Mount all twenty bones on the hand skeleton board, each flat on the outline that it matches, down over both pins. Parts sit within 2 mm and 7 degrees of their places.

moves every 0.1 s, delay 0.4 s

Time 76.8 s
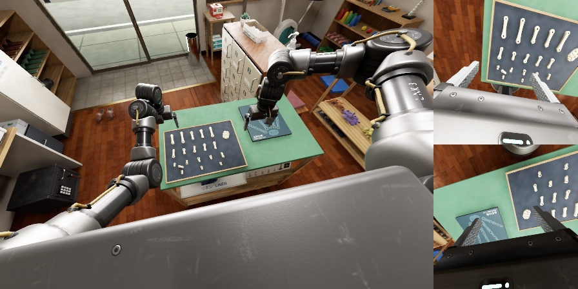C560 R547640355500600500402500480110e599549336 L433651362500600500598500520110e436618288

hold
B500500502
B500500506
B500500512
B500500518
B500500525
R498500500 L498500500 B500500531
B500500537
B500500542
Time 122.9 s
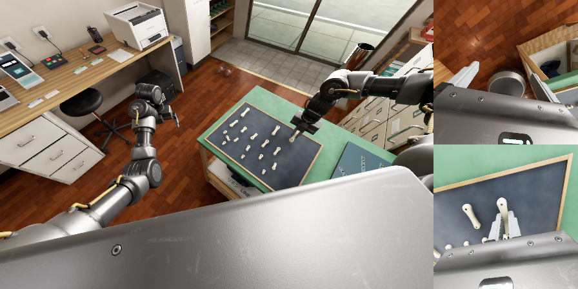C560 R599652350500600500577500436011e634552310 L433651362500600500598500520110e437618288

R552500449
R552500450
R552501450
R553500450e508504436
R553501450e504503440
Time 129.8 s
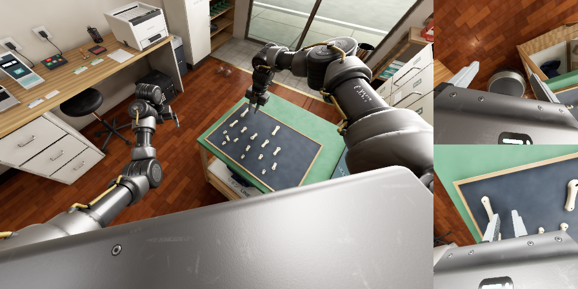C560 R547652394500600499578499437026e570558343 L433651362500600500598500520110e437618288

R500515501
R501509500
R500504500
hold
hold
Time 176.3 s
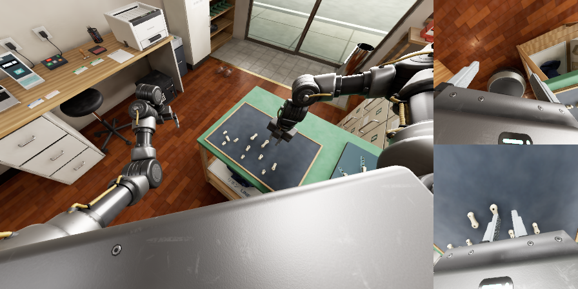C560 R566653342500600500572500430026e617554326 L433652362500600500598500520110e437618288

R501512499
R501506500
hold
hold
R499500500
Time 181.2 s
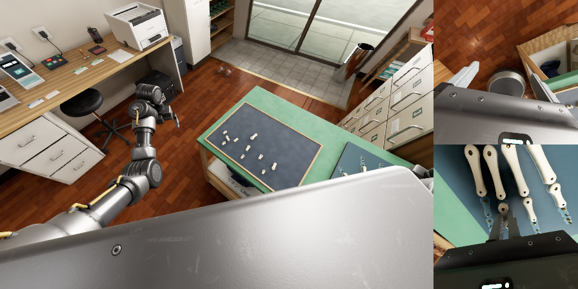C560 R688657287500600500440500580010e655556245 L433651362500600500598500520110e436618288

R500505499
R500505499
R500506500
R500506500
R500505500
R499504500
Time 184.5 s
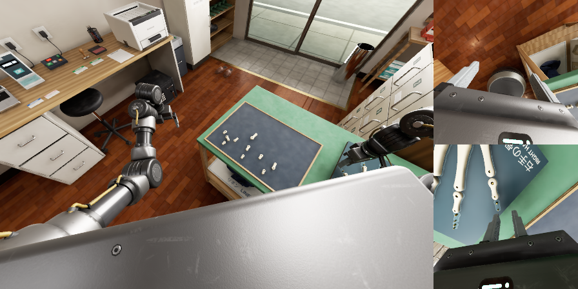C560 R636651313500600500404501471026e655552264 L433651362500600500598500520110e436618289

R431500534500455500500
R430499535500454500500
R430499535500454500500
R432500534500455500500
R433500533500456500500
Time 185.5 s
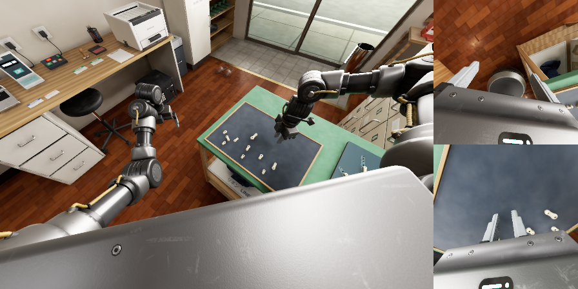C560 R570651346501600500524500403026e618552325 L433651362500600500598500520110e437618288

R491521505
R497520502500498501500
R500517500
R501512500
R500506500
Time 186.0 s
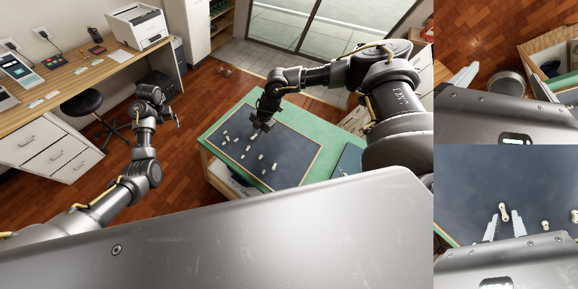C560 R549658357501600500567499426026e596557337 L433652362500600500598500520110e437618288

R500502500
hold
hold
R500500500500500500474
hold
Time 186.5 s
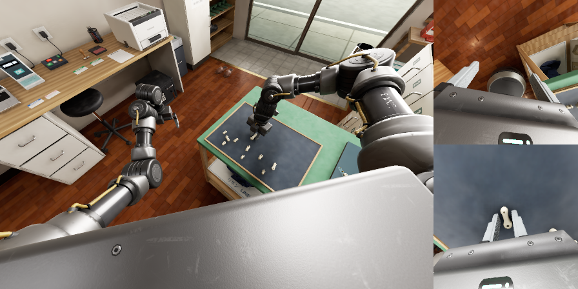C560 R549664357500600500568500426026e595560337 L433652362500600500598500520110e436618288

hold
hold
hold
hold
R500497500
R500493500
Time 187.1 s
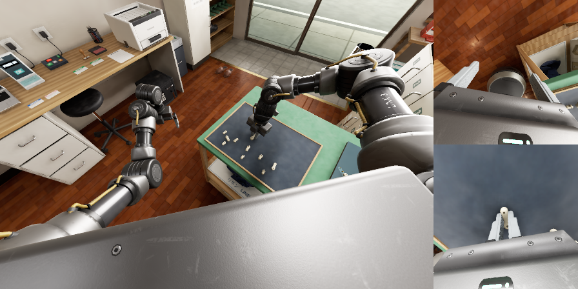C560 R549664357500600500568500426010e595560337 L433652362500600500598500520110e436618288

R502486499
R504480497
R511476493
R520476488500501500500
R534481480500502500500e535484484
R546489473500503500500
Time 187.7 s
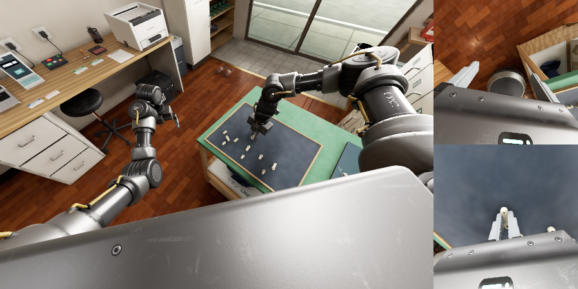C560 R549661357500600500568500426010e596559337 L433652362500600500598500520110e436618288

R556495468
R561498465499503500500
R564500464499503499500
R564501463499503499500
R564500463500503500500
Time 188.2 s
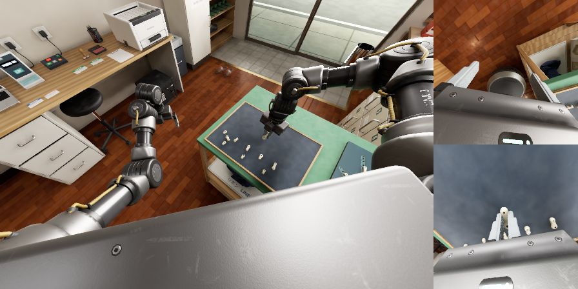C560 R566651347500600501565501424010e615551327 L433651362500600500598500520110e437618288

R564500463500503500500
R565500463500503500500
R564500463500503500500
R563500464500503500500
R563499464500503499500
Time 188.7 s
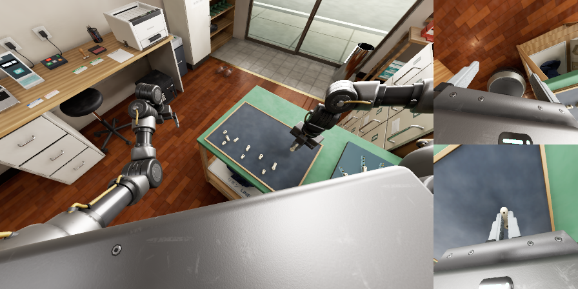C560 R597651329500600500562500421010e641551300 L433651362500600500598500520110e437618288

R564500463500503499500
R564500463500503499500e510506432
R565500463500504500500e505509438
R563500464500504500500
R563500463
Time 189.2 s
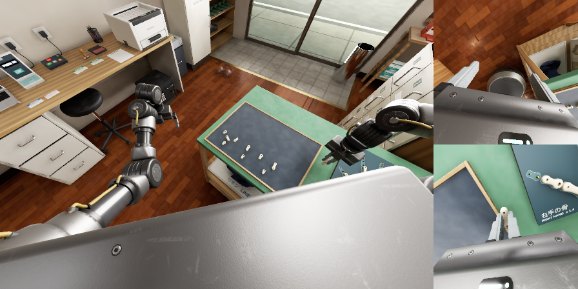C560 R625651314500600500558500419010e653553272 L433651362500600500598500520110e436618288

R564500463500503499500
R564501464500503499500e497498471
R564504464500503499500e498498481
R559507466500503499500e499499490
R553509469e500501497
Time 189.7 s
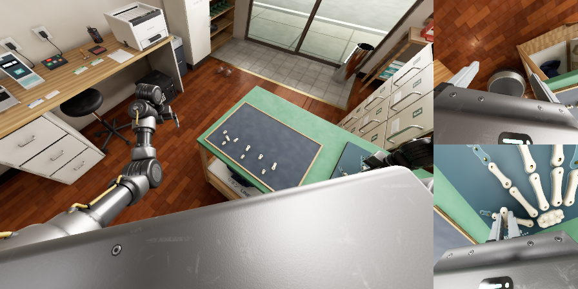C560 R655651296499600500554500416010e655555244 L433651362500600500598500520110e436618288

R542509476500502499500
R531509483
R519507490500501499500
R509505496
hold
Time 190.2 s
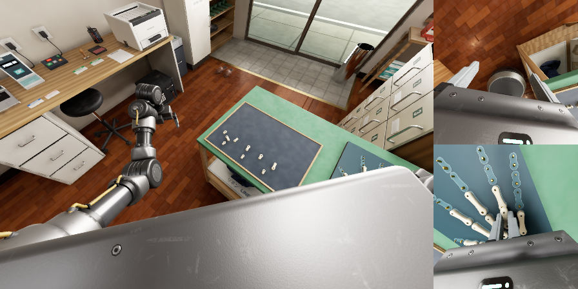C560 R684654280499600500550500413010e655554235 L433651362500600500598500520110e436618288

R500501500
hold
hold
R499501500
R499503500
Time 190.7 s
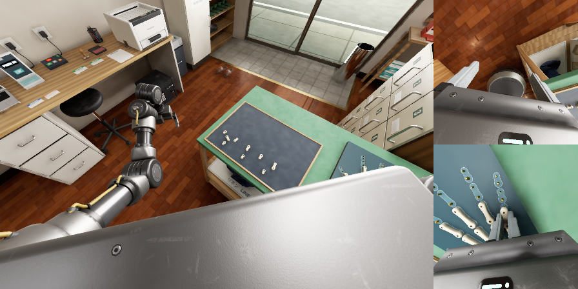C560 R691657276500600500549500413010e655555237 L433651362500600500598500520110e436618288

R499505500
R500506500500501500500
R500506500
R500506500
R500506500
R500505500
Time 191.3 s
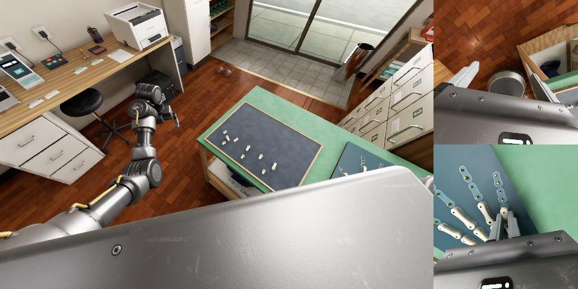C560 R690659276500600500549500413010e655556238 L433651362500600500598500520110e436618288

R500504500
hold
hold
R500500500500500500510
R500500500500500500508
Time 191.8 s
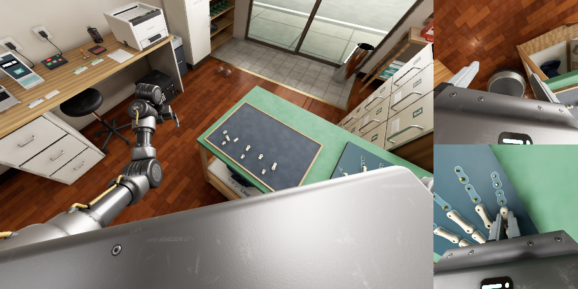C560 R691661276500600500548500412010e655557239 L433651362500600500598500520110e436618288

hold
hold
hold
R499496499
R499491500
R499485500
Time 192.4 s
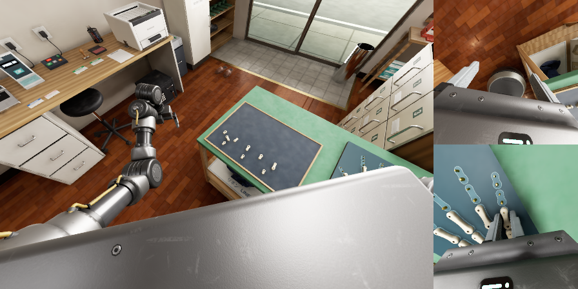C560 R691661276500600500548500412018e655557239 L433651362500600500598500520110e436618288

R498481501
R492480503500499500500
R484482508500498500500e499495490
R471488514500497500500e499498491
R459493520500496500511e499503493
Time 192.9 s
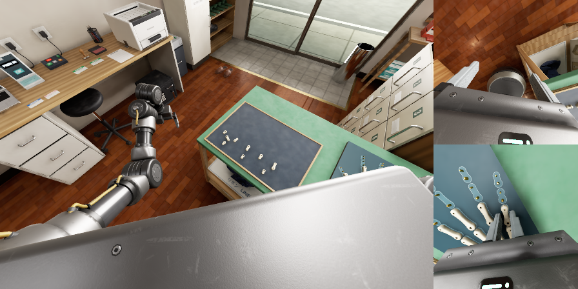C560 R690658276500600500548500412018e655556238 L433651362500600500598500520110e436618288

R447497525500495500500
R438499529500494501500
R433500531500494501500
R431500532500494501500e503503525
R432500531500494500500e503503532
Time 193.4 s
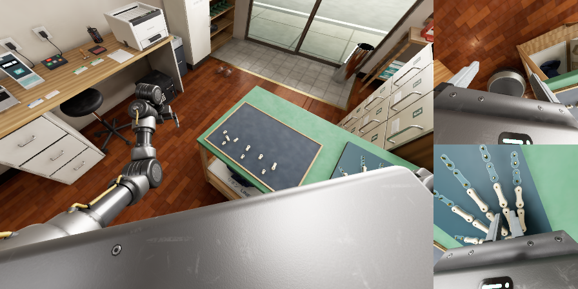C560 R675651283501600500553500415018e654554233 L433651362500600500598500520110e436618289

R431500531500494500500e502504542
R432500530500494501500
R431500530500494501500
R432500529500494501500
R430500529499493501500
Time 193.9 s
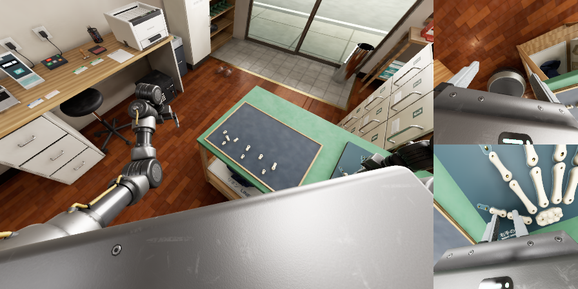C560 R646651297501600500560500420029e655555242 L433651362500600500598500520110e436618288

R431499529500493501500
R430499529500494501500e470494583
R431500527500494500500
R430499528500494500500
R430500527500494500500
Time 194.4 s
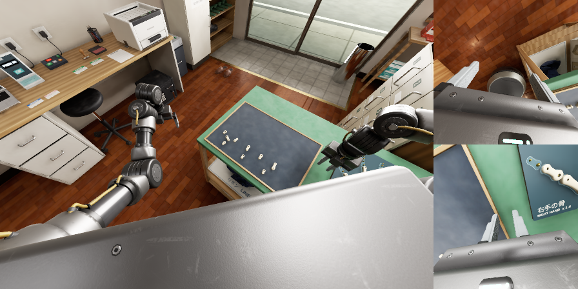C560 R613651311500600500568500427029e653553271 L433651362500600500598500520110e436618288

R431500526500494501500
R430500526500493501500
R431500525500494501500e434498552
R433500524500494500500e434498545
R437500523500494500500
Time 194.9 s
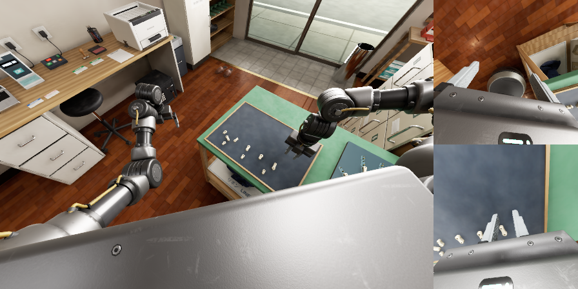C560 R580651324501600500575500434029e634551310 L433651362500600500598500520110e437618288

R447505518500495500500
R460510514500497501500
R474516509500498501500
R486520505
R495521502501499500500
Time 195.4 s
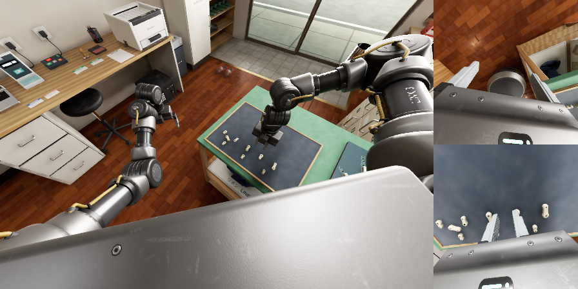C560 R548652336501600500582499442029e603552334 L433651362500600500598500520110e437618288

R499519501
R500514500
R500509500
hold
R500502500
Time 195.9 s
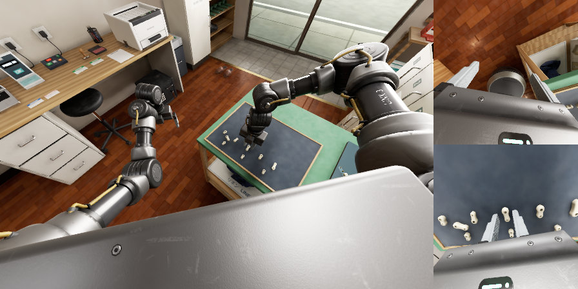C560 R539660339500600500583500445029e590558339 L433651362500600500598500520110e437618288

R500500500
hold
hold
R500500500500500500471
hold
hold
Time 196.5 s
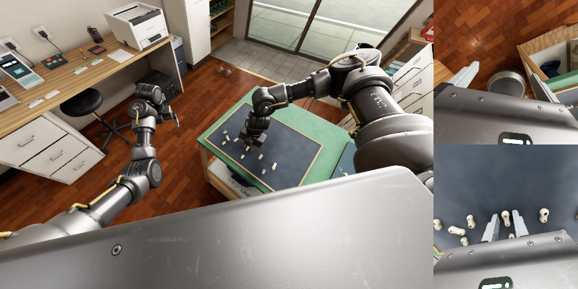C560 R539663339500600500583500445029e590561339 L433651362500600500598500520110e437618288

hold
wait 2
R500497500
R500492500
R502486500500501500500
R505480499500503500500e506485499
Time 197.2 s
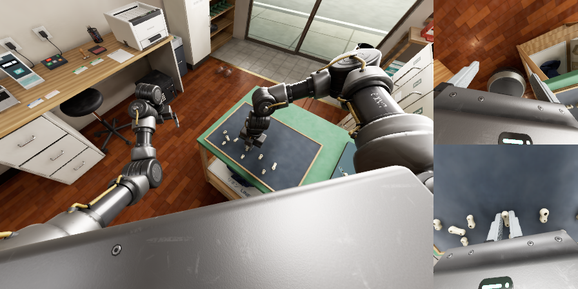C560 R539663340500600500583500445015e590561339 L433651362500600500598500520110e437618288

R513477497500508500500e516482496
R524477495500516500500e526480492
R539482492499525500500e540487484
R553489491499533500500e553492475
R564494490500540500500e562498465
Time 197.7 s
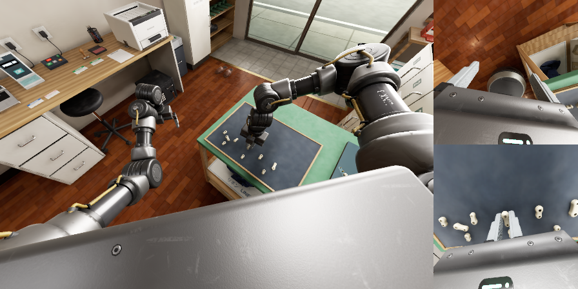C560 R540658339500600500582500443015e591558339 L433652362500600500598500520110e437619288

R571499488500545500500e564499457
R573500487500547500500e563499450
R574500486500547500500e560498444
R573499487500547500500
R573500487500547500500
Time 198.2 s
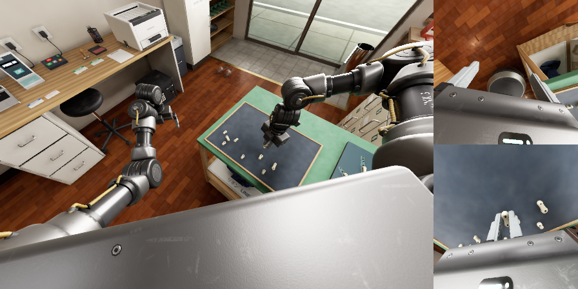C560 R562651335500600500544500410015e611552329 L433651362500600500598500520110e436618288

R574500487500547499500
R574500487499547499500
R575500487499547499500
R573500487500547500500
R574500487500547499500
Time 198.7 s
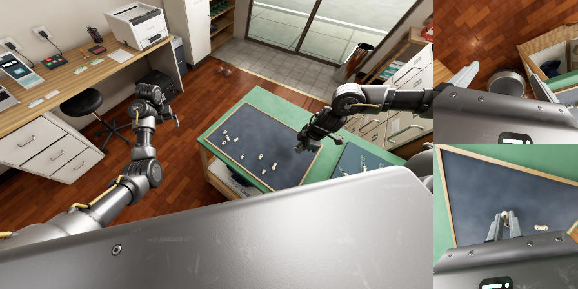C560 R598651329499600500467500406015e640552302 L433651362500600500598500520110e436618288

R574500487500547499500
R573501488500546499500
R573504487500547499500
R569506488501544499500
R561509490501539499500
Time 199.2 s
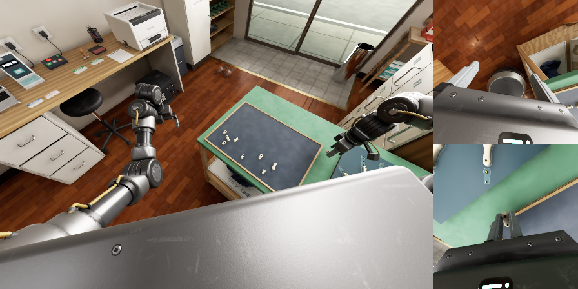C560 R633651323500600500410499457015e652552276 L433651362500600500598500520110e436618289

R549510492500531499500
R534510495500522500500
R521508497500513500500
R509505499500506499500
R502503499500502499500
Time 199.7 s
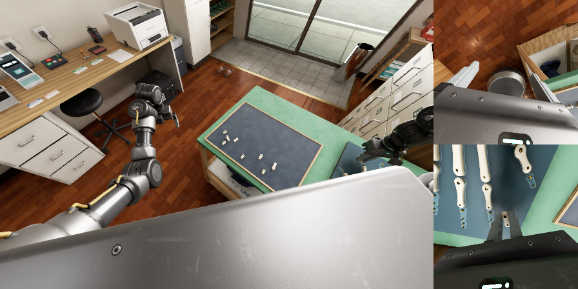C560 R666654317500600500404500528015e654552266 L433651362500600500598500520110e436618289

hold
hold
hold
R500500501
R500502500
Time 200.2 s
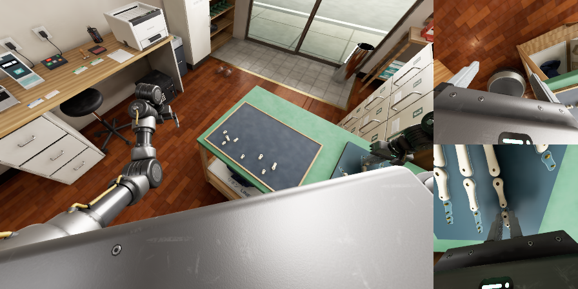C560 R674657316500600500410500544015e654553269 L433651362500600500598500520110e436618288

R500504500500501500500
R500505500
R500505500
R500506499
R500506499
R499506500
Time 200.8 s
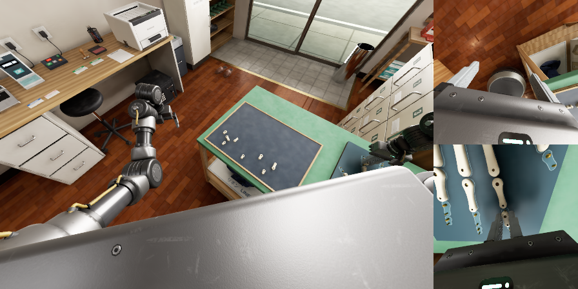C560 R674658316500600500410500545015e653553270 L433651362500600500598500520110e436618288

R499505501
hold
R500501500
hold
hold
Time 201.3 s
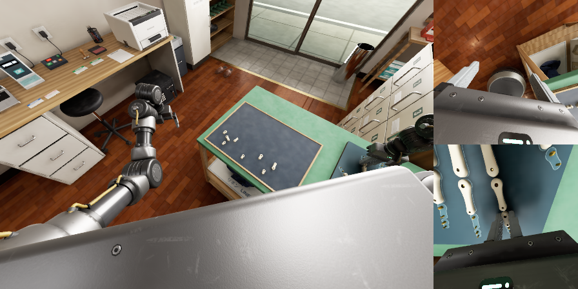C560 R673661316500600500410500545015e653554271 L433651362500600500598500520110e436618288

R500501500500500500510
R500501500500500500507
hold
hold
R500498499
R500494499
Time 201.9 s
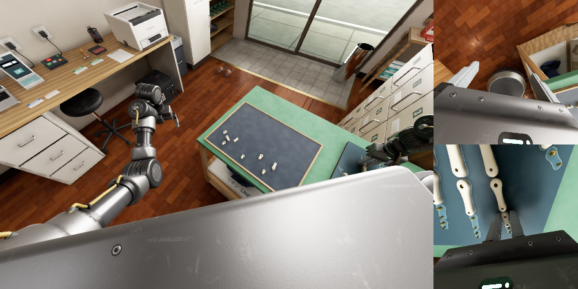C560 R673662316500600500410500545024e653554272 L433651362500600500598500520110e437618288

R500488500
R499482501
R495479501500496500500
R489479501500491500500
R478484501500482500500
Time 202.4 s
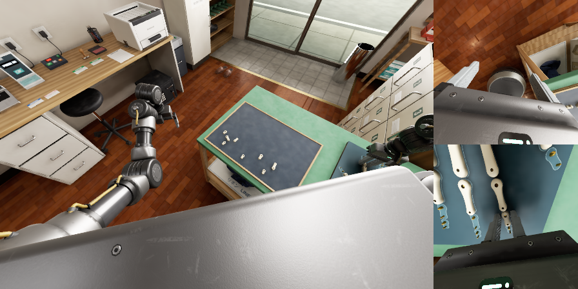C560 R673660316500600500410500544022e653553270 L433651362500600500598500520110e436618288

R466490502500473500500
R454496503500462500504
R444499503500454500500
R438500502499449501500
R435500502499448501500
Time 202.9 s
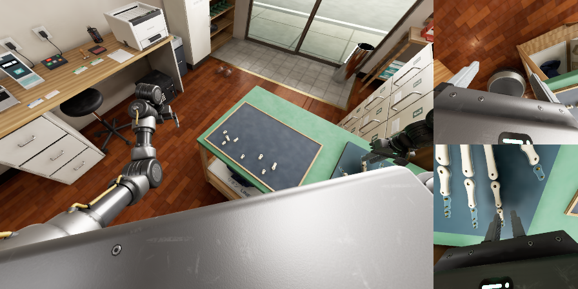C560 R668652317500600500404500530022e654552266 L433651362500600500598500520110e436618289

R434500501500447500500
R433500501500446500500
R435500500500447501500
R435500500499447501500
R436500498500447500500e487504541
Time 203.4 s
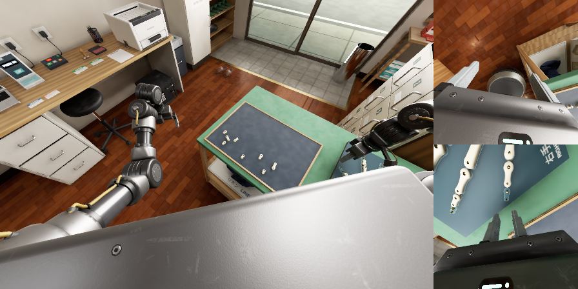C560 R637651318500600500417500445026e654551268 L433651362500600500598500520110e436618288

R434499498500446500500e483502548
R435499497500447500500
R434500496499447500500
R437500495499449500500
R440501496500451501500
